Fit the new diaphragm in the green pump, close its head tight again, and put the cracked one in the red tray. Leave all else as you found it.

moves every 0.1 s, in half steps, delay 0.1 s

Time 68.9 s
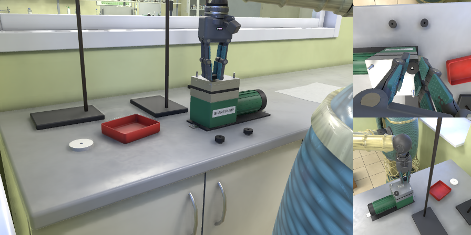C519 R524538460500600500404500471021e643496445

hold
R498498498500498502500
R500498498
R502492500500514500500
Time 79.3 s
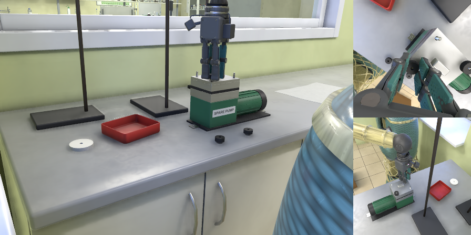C519 R525537460501600500542500591021e641475431

R494498501502390502500
R494498501500390502500e507540525
R494498501502390502500
R494498499502388502500e503536523
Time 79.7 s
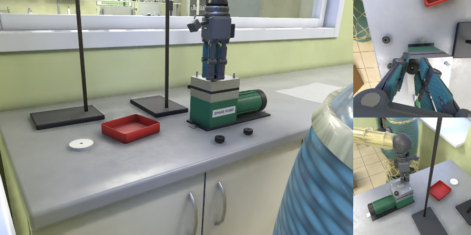C519 R525537460501600500463501593021e643483437

R494498499502390500500
R494494499500394502500e501532518
R496490499500394502500
R496488499502394502500e500528514
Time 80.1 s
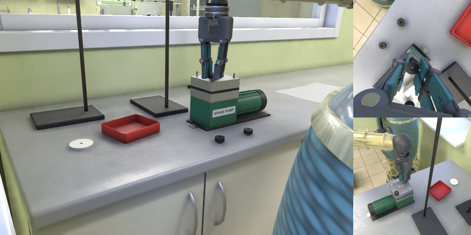C519 R525537460501600500408501538021e643490441

R496484497502394500500e498524514
R498490498500414500500e498520512
R498494500500454500500e499510506
hold
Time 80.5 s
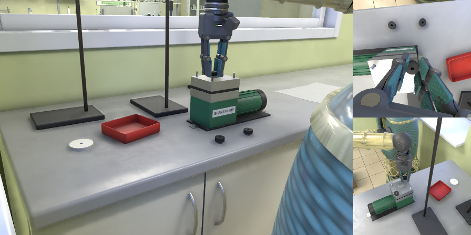C519 R524535460500600500404500472021e643495444

hold
hold
R500480498500518500500
R503464494500540500500
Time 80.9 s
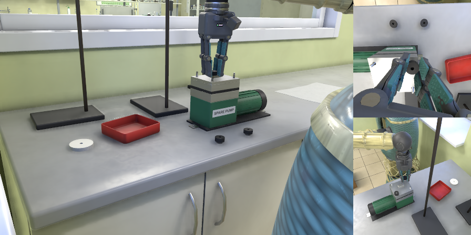C519 R524535460500600500404500472021e643495444

R515464482500566502500
R526474469500590502500e528478476
R538484459498600500500e538482475
R543492451498600500500e544484472
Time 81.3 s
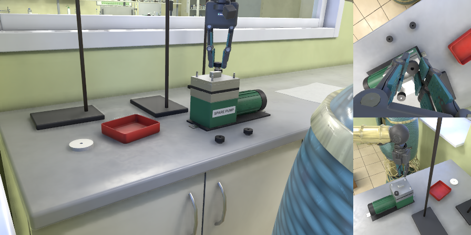C519 R529528455500600500404500527021e646490440

R541504451498596500500
R538522457498598500500
R533536464498598500500
R522550475498598500500e528500484
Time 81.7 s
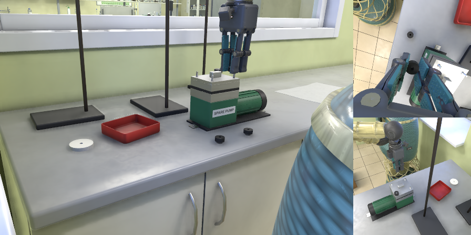C519 R537531446500600500447500585021e656487434

R512562484498600502500e517502490
R505570491498602500500e509496493
R503570494500604500500e503490492
R501570496500602500500e499490494
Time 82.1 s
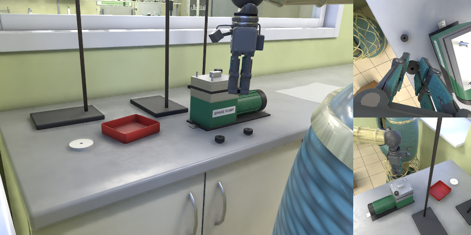C519 R540545443500600500519500598021e660486431

R500570498500602502500e495488493
R500572498500596502500e492488497
R498580498498562500500e491498507
R498584498500524500500e488514516
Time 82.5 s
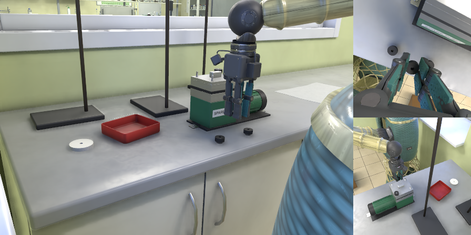C519 R541561443500600500579500561021e659484430

R500570500500506500500
R500542498
R500516498
R498504498
